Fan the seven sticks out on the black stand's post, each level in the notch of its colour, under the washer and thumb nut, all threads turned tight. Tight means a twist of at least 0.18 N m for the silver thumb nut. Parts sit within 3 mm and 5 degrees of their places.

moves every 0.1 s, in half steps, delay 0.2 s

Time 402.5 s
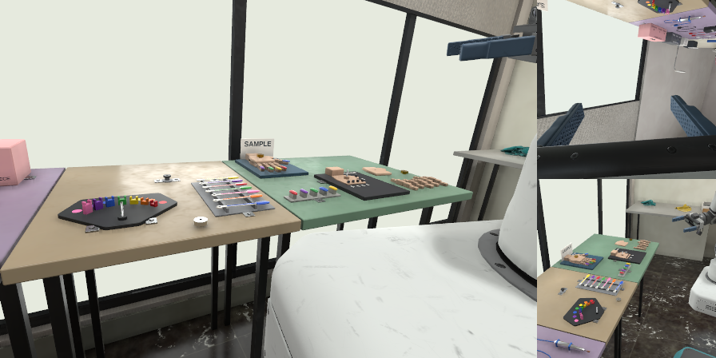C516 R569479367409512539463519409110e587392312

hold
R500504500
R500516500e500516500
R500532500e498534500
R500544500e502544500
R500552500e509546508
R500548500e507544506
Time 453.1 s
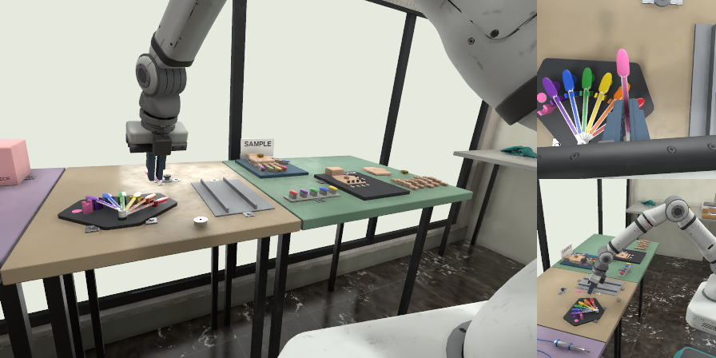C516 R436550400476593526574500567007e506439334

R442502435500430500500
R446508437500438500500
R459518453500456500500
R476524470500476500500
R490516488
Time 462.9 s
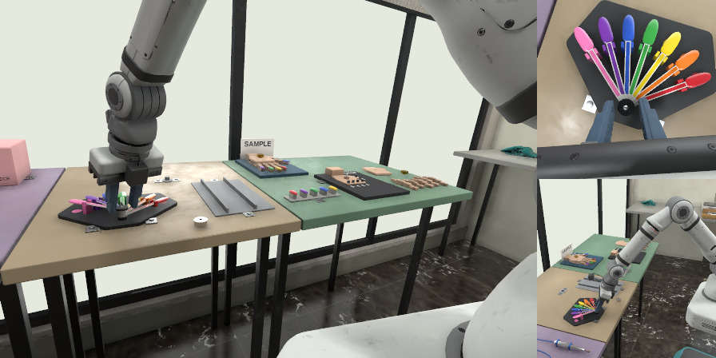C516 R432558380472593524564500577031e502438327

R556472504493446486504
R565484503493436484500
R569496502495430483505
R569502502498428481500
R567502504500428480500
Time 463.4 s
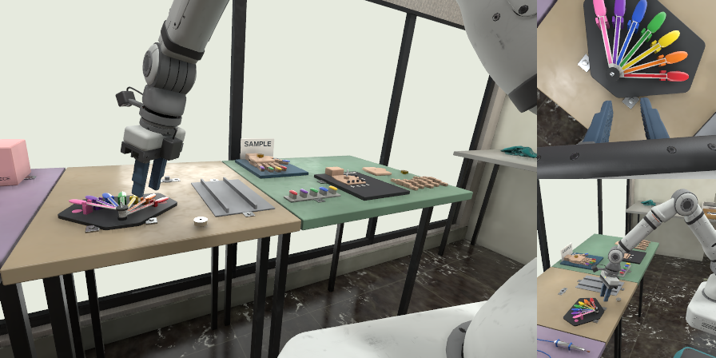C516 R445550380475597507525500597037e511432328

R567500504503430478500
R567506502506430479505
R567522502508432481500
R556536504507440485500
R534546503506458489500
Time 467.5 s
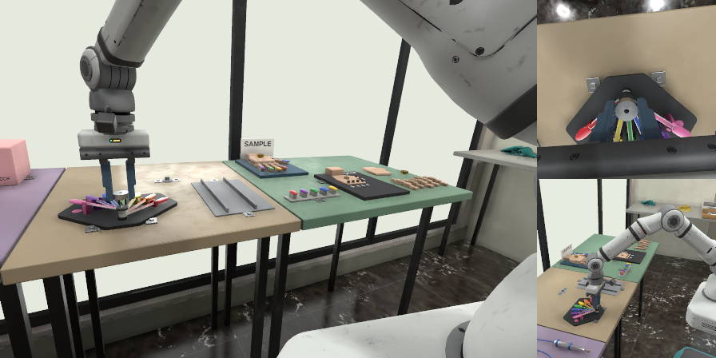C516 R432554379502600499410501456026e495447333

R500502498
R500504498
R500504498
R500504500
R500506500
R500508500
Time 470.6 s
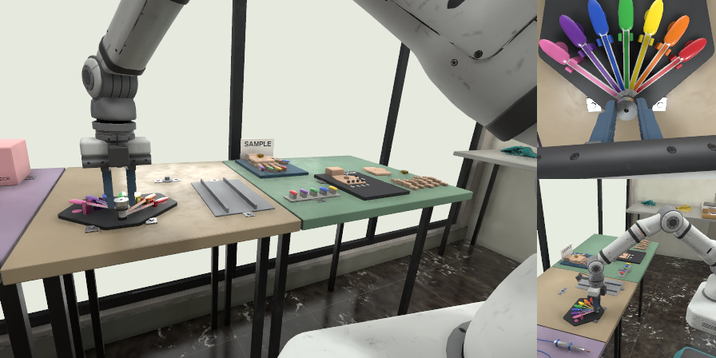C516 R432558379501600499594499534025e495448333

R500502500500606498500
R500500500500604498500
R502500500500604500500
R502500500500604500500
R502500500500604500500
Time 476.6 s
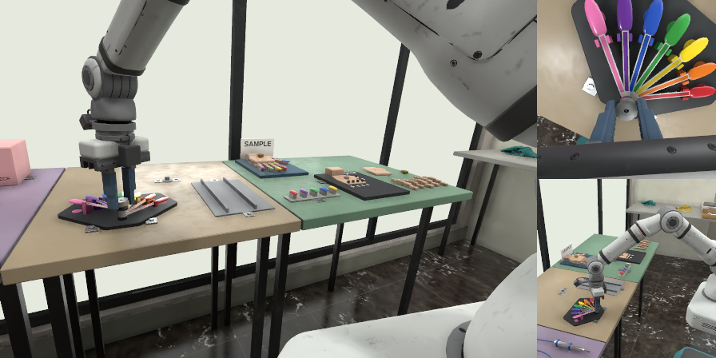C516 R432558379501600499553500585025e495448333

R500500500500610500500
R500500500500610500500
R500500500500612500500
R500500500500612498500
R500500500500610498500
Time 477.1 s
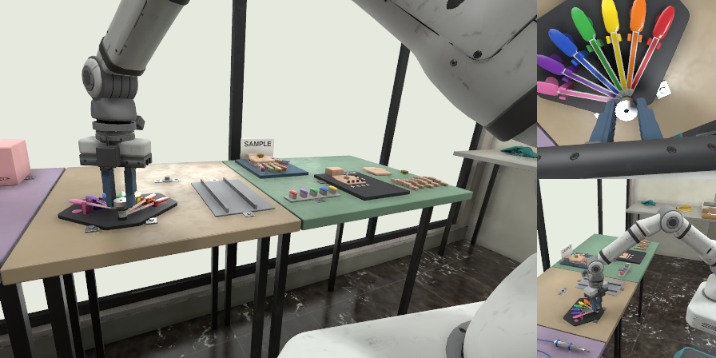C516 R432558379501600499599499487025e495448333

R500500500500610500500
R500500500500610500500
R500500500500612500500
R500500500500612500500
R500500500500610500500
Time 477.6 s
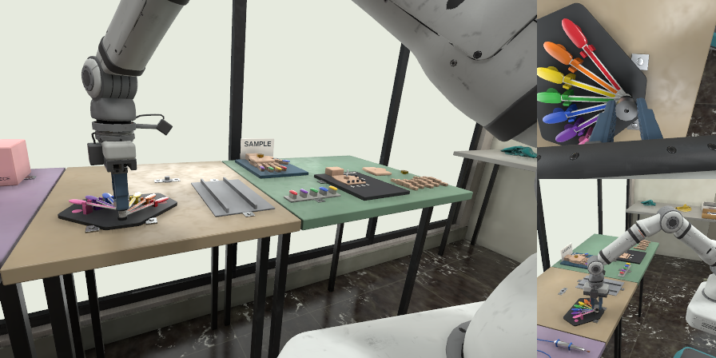C516 R432558379501600500548499412025e495448333

R500500500500602500500
R500500500500564500500
R500500500500524500500
hold
hold
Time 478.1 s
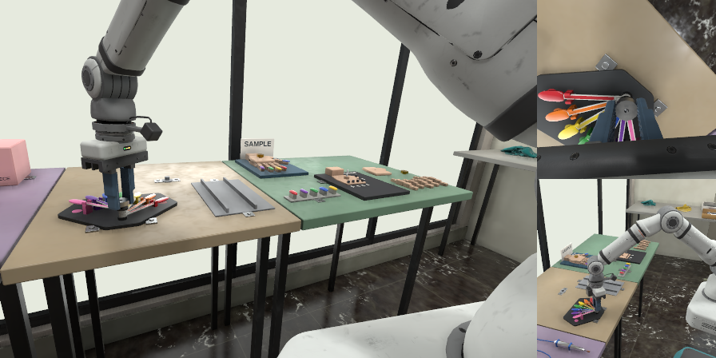C516 R432558379501600500470500405025e495448333

R500500500500492500510
R500500500500480500509
R500500500500446500500
R500500500500410500500
R500498500500392500500
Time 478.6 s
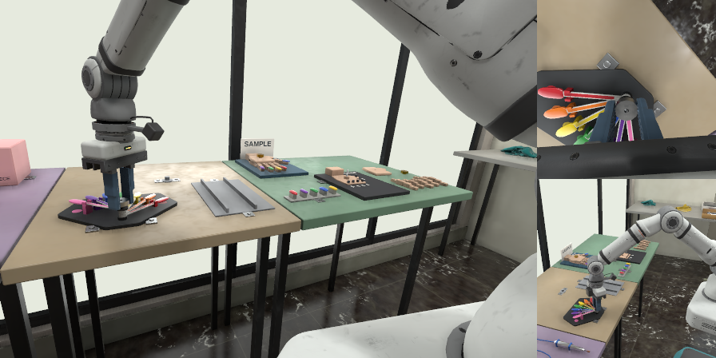C516 R432558379501600500489500401034e495448333

R500498498500388500500
R500500498500390500500
R500500500500390500500
R500500500500390500500
R502500500500390500500
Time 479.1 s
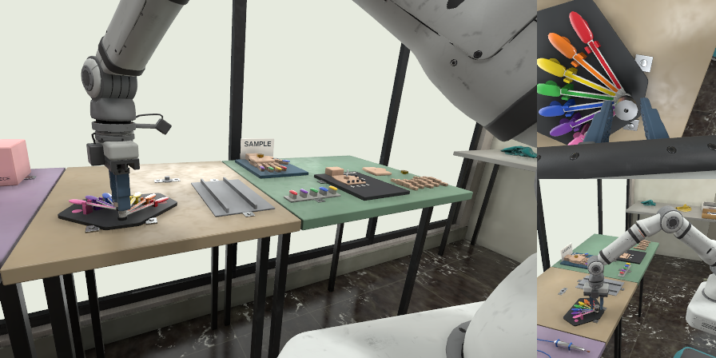C516 R432558379501600500579499439034e495448333

R502500500500390500500
R500498500500390500500
R500498500500390500500
R500500500500388500500
R500500500500388500500
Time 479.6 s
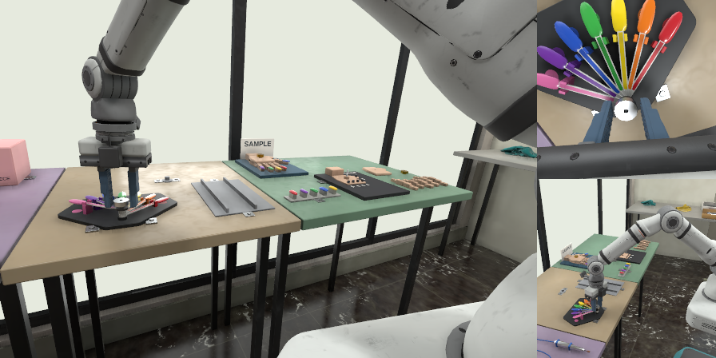C516 R432558379501600500596499528034e495448333

R500500500500390500500
R500498500500390500500
R500500500500390500500
R500500500500390500500
R500500498500390500500
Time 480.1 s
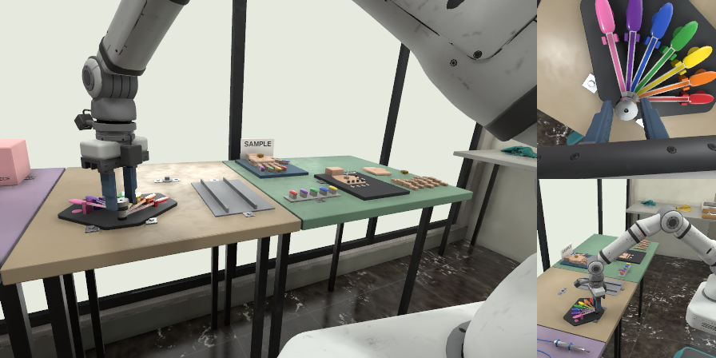C516 R432558379501600499524500597034e495448333

R500498498500390500500
R500500500500390500500
R500500500500390500500
R500500500500390500500
R500498500500388500500
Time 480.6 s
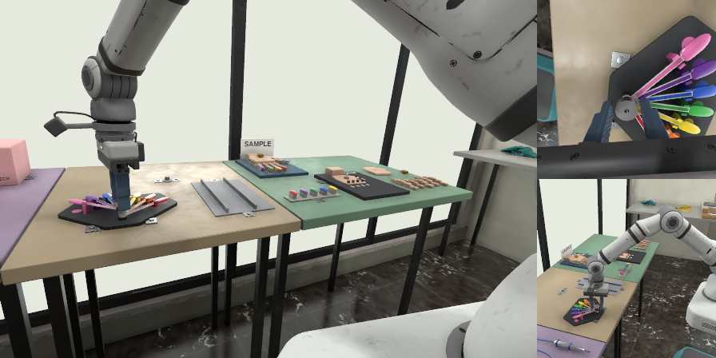C516 R432558379501600499428501570034e495448333

R500500500500388500500
R500500500500390500500
R500500500500398502483
R500498500500434502500
R502498500500476500500
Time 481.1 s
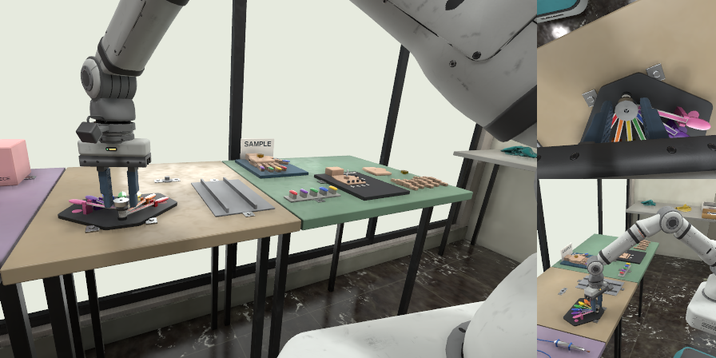C516 R432558379501600499406501465033e494449333

R500500500500500500500
R500500498500518500500
R500500498500552500500
R500500498500586500500
R500500498500600500500
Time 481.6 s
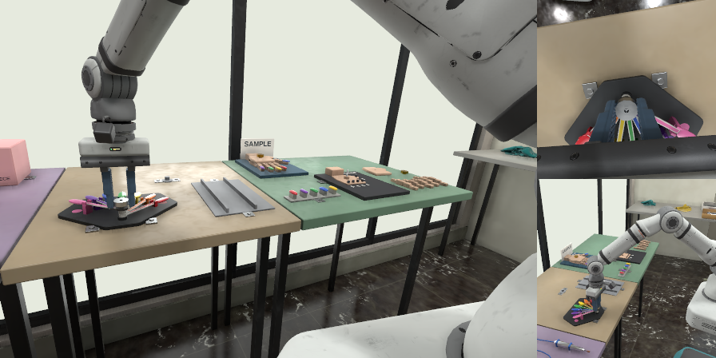C516 R432558379501600499404501472025e495448333

R500500498500602500500
R500500498500604500500
R500500498500604500490
R500498500500602500500
R500498500500602500500
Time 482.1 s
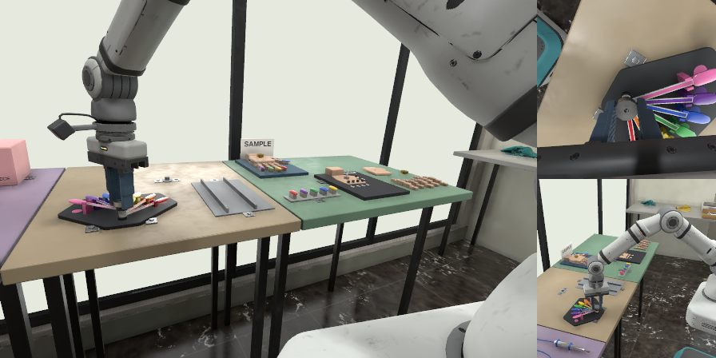C516 R432558379501600500422501563025e495448333

R500498500500604500500
R500498500500604500500
R500498500500602500500
R500498500500602500500
R500498500500604500500
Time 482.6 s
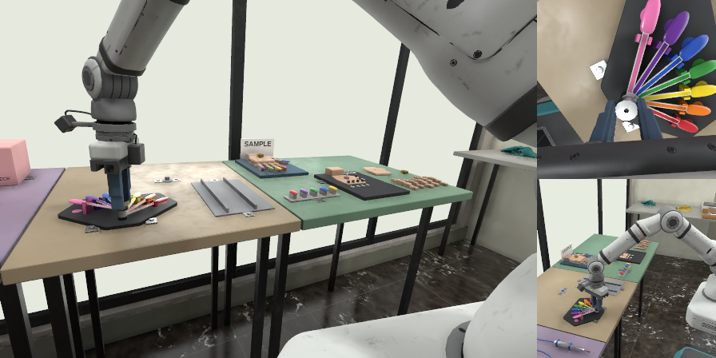C516 R432558379501600500498500600025e495448333

R500498500500604500500
R500498500500604500500
R500498500500602500500
R500498500500602500500
R500498500500604500500
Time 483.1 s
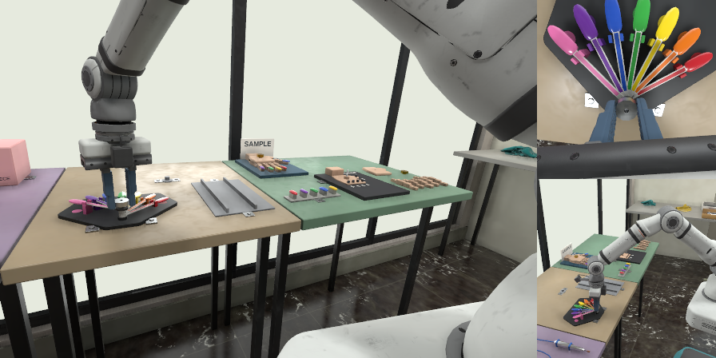C516 R432558379501600500587499549025e495448333

R500498500500604500500
R500498500500602500500
R500498500500602500500
R500498500500604500500
R500498500500604500500
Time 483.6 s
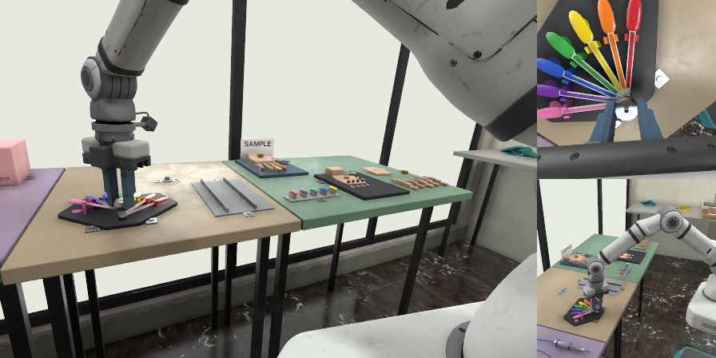C516 R432558379501600500590499456025e495448333

R500498500500602500500
R500498500500602500500
R502498500500604500500
R502498500500604500500
R502498500500596500500
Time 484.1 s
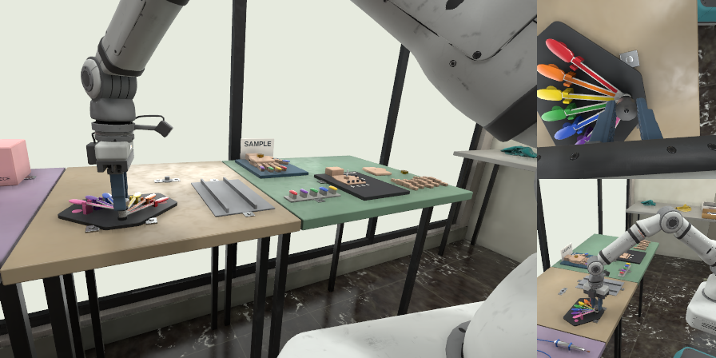C516 R432558379501600500514499401025e494449333

R502498500500560500500
hold
hold
R502498500500500500500
hold
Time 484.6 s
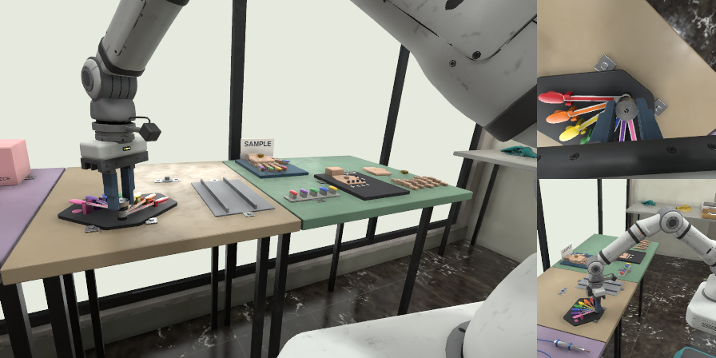C516 R432558379501600499468500405025e495449333

R502498500500498500510
R502498500500492500509
R500498500500480500500
R500498500500444500500
R500500498500408500500
R500500498500392500500
R500500500500390500500
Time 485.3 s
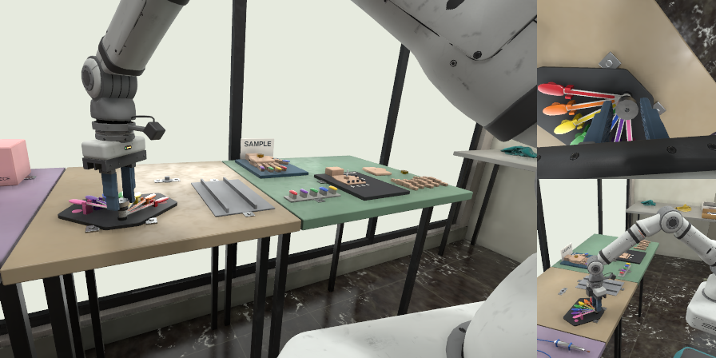C516 R432558379501600500488500401034e495449333

R500500500500390500500
R500500500500390500500
R500498498500390500500
R500498500500390500500
R500500500500390500500
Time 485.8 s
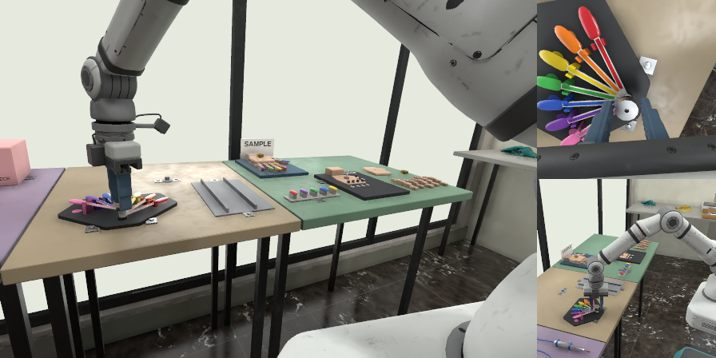C516 R432558379501600500579499439034e495448333

R502500500500390500500
R502500500500388500500
R500498500500388500500
R500500500500390500500
R500500500500390500500
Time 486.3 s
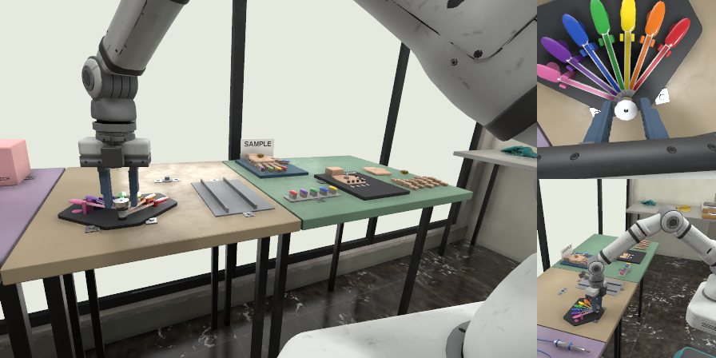C516 R432558379501600500588499547034e495448333

R500500500500390498500
R500500500500390498500
R500500498500390500500
R500498498500390500500
R500498500500390500500
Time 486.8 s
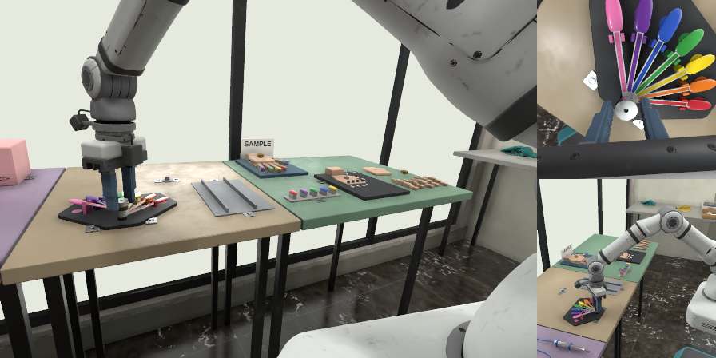C516 R432558379501600500504500600034e495448333

R500500500500390500500
R500500500500390500500
R500500500500388500500
R500500500500388500500
R500500500500390500500
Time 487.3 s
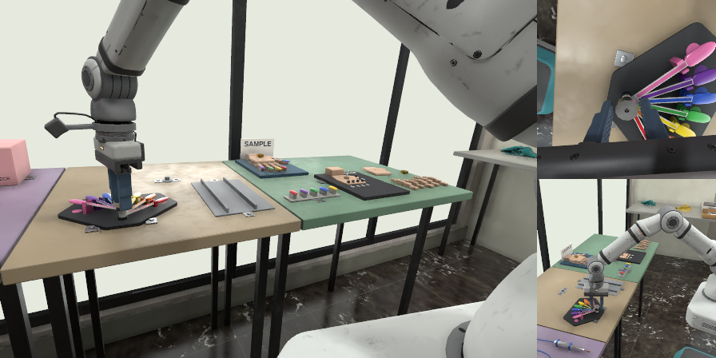C516 R432558379501600500422501563034e495448333

R500498500500390500500
R500498500500398500483
R500500500500434500500
R500500500500474500500
R500500498500500500500
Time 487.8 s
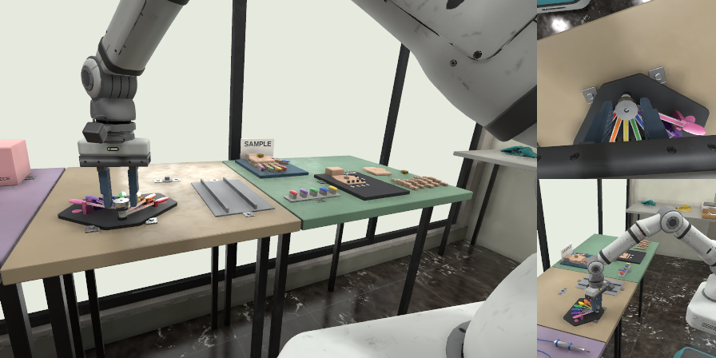C516 R432558379501600500406501466034e495448333

R500500498500518500500
R500500498500556500500
R500500498500592500500
R500500498500608500500
R500500500500612500500
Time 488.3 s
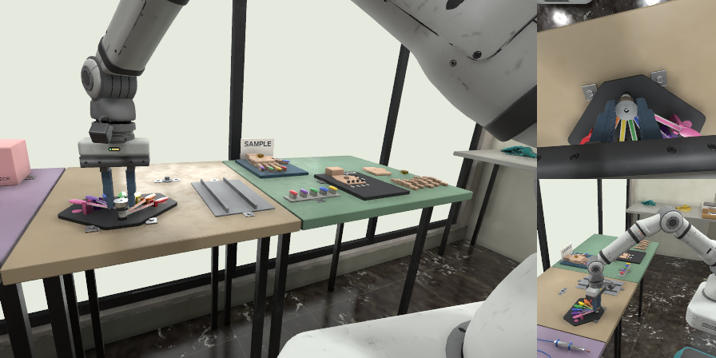C516 R432558379501600500404501473025e495448333

R500500500500612500500
R500498500500612500500
R500498500500612500500
R500498500500612500500
R500498500500610500500
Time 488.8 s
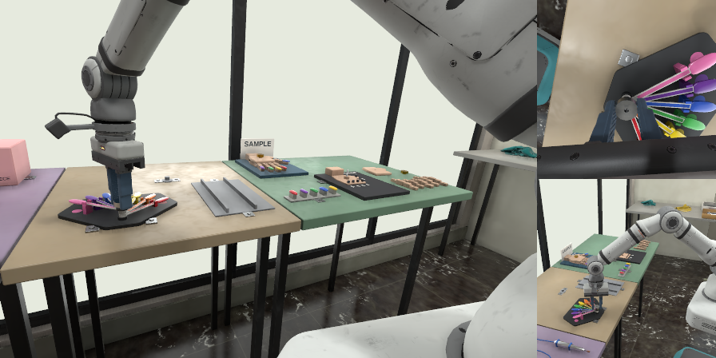C516 R432558379501600499428501569025e495449333

R500498500500610500500
R500498500500612500500
R500498500500612500500
R500498500500610500500
R500498500500610500500
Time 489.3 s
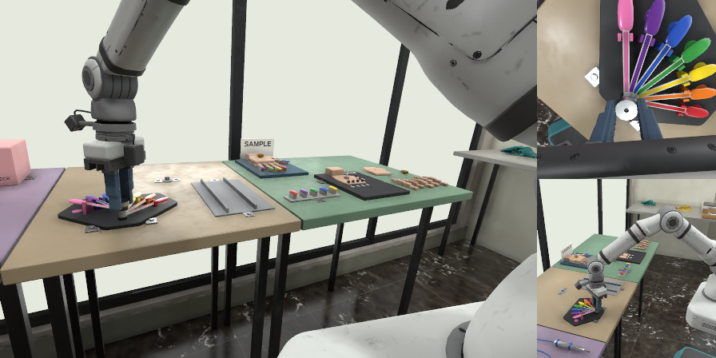C516 R432558379501600499524500597025e495448333

R500498500500610500500
R500498500500612500500
R500498500500612498500
R500498500500610498500
R500498500500610500500
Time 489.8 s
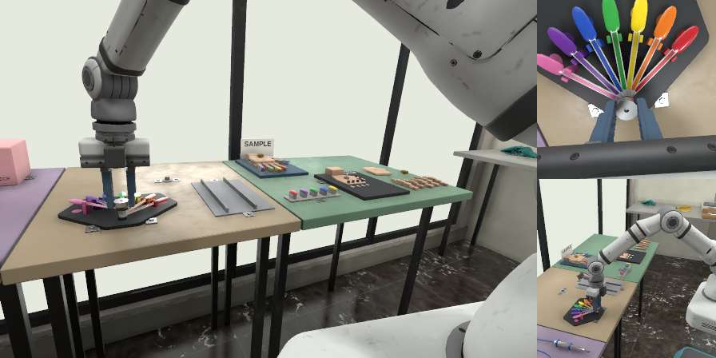C516 R432558379501600500596499528025e495448333

R500498500500612500500
R500498500500612500500
R500498500500610500500
R500498500500610500500
R500498500500612500500
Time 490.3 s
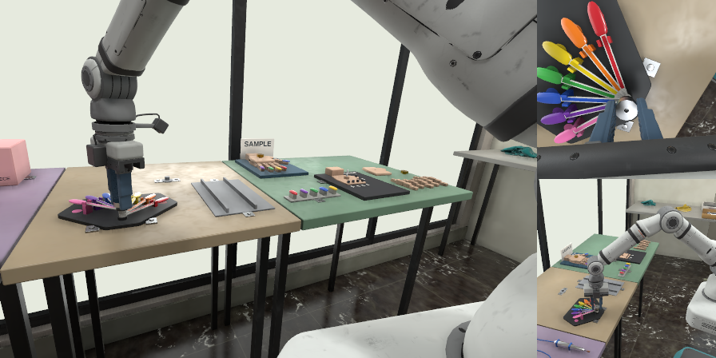C516 R432558379501600500564499423025e495448333

R500498500500612500500
R500498500500602500500
R500498500500564500500
R500498500500524500500
hold
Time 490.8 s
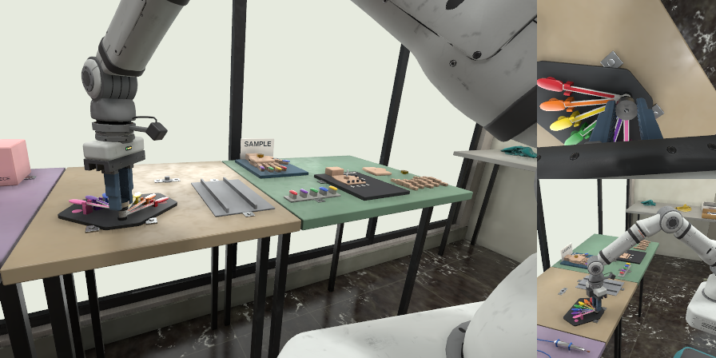C516 R432558379501600500473500404025e495448333

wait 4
R500496500
hold
hold
R500496500500492500510
R500496500500480500509
R500496500500448500500
R502498498500416500500
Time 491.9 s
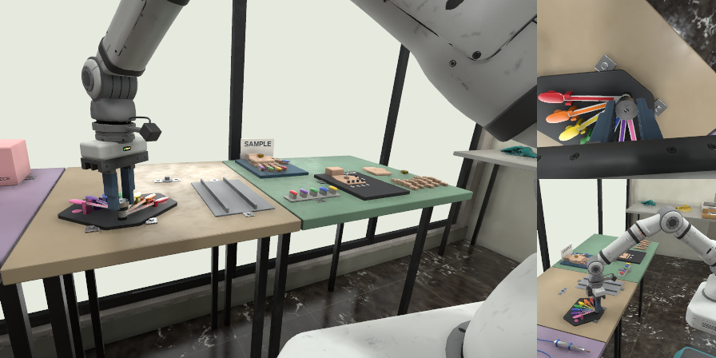C516 R432558379501600499470500404025e495448333

R502500498500402500500
R500500498500398500500
R500502500500398500500
R500502500500398500500
R500500500500398500500
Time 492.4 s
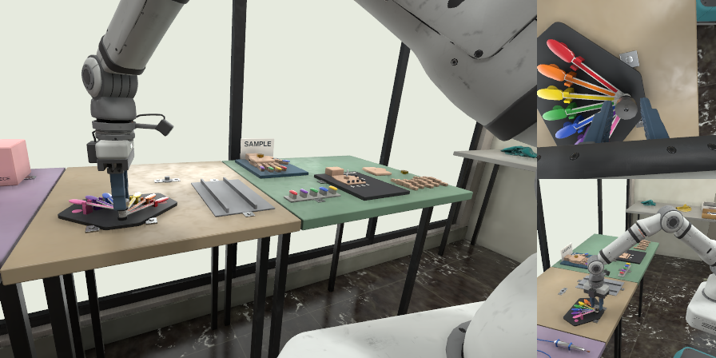C516 R432557379501600500542499409034e495448333

R500498500500398500500
R500498500500398500500
R500500500500398500500
R500500500500398500500
R500500500500398500500
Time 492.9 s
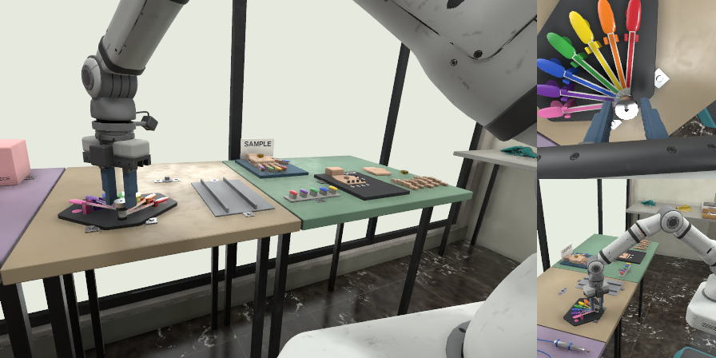C516 R432557379501600500599499483034e495448333

R500500500500398500500
R500500498500398500500
R500498498500398500500
R500498500500398500500
R502500500500398500500
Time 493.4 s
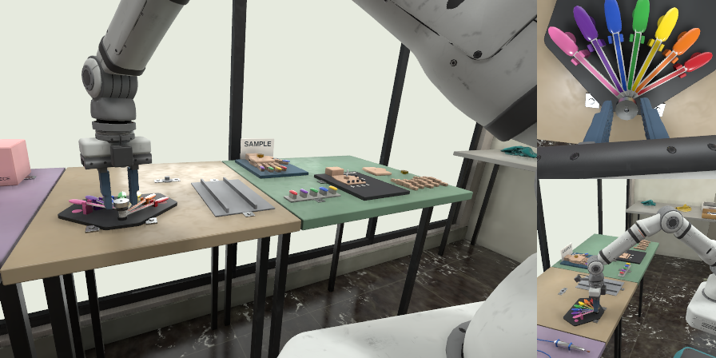C516 R432558379501600499570500572034e495448333

R502500500500398500500
R500498500500398500500
R500498500500398500500
R500500500500398500500
R500500500500398500500
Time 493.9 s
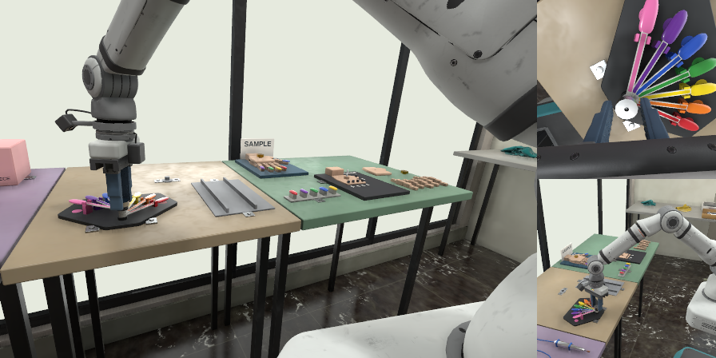C516 R432557379501600499472501596034e495448333

R500500500500398500500
R500500500500404500477
R500500500500438500500
R500500500500476500500
R500500498500500500500
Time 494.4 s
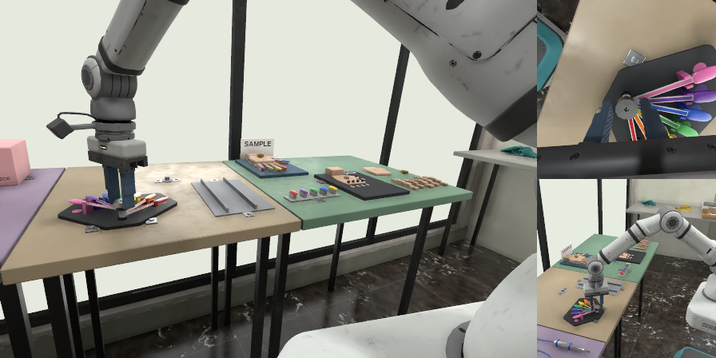C516 R432558379502600499409502542031e495449333

R500500498500518500500
R500500498500552500500
R500500498502584500500
R500500498502600500500
R500500498500602500500
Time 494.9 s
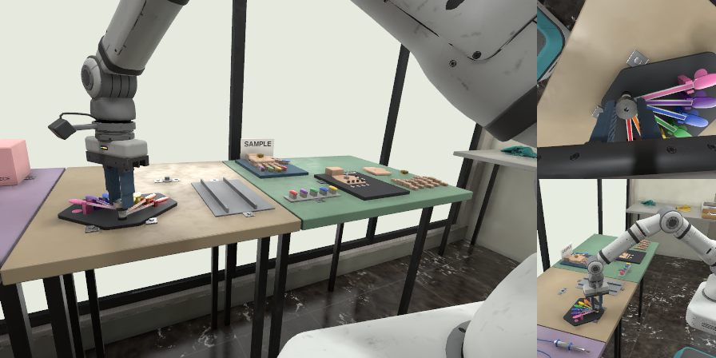C516 R432558379502600499413502549025e495449333

R500500500500602500500
R500500500500602500500
R500500500500602500500
R500500500500600500500
R500500500500600500500
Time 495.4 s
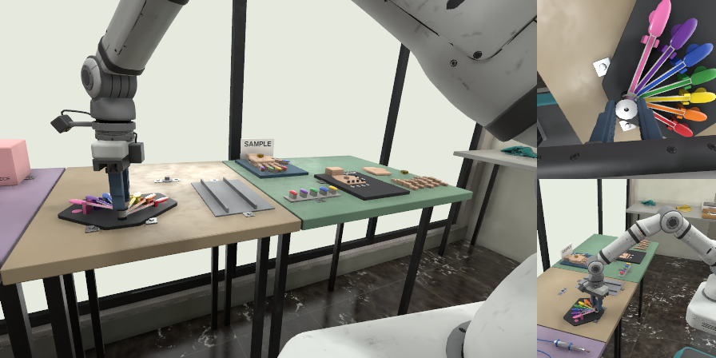C516 R432558379502600499489501599025e495448333

R500500500500602500500
R500498500502602500500
R500498500502602500500
R500498500500602500500
R500498500500600500500
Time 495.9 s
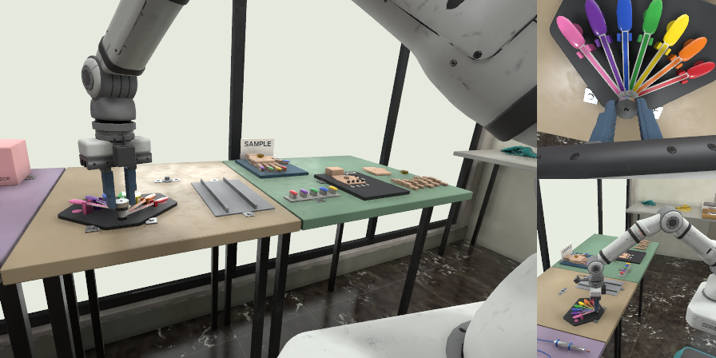C516 R432558379501600499575500567025e495448333

R500498500500600500500
R500498500500602500500
R500498500500602500500
R500498500500602500500
R500498500500602500500
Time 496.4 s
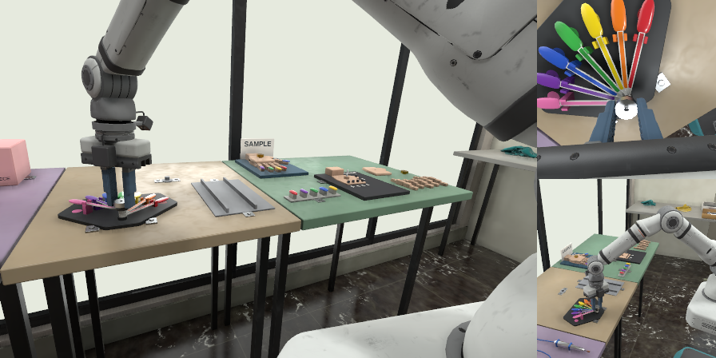C516 R432558379501600499595499468025e495448333

R500498500500594498500
R500498500500560498500
hold
hold
hold
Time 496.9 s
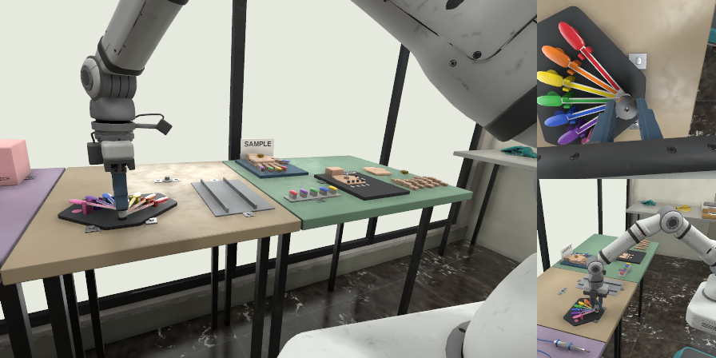C516 R432558379502600500550499413025e494449333

R500498500500502500515
hold
hold
hold
R502490500
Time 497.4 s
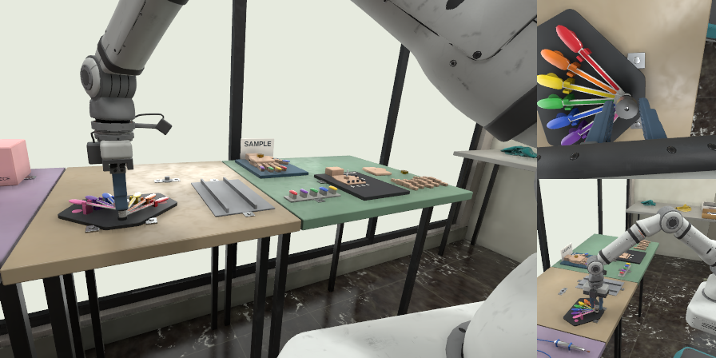C516 R432557379502600500549499413036e494448333

R502470498
R502448498505492503505
R505428497513476507500
R512418490520460510512
R522418484525450516500
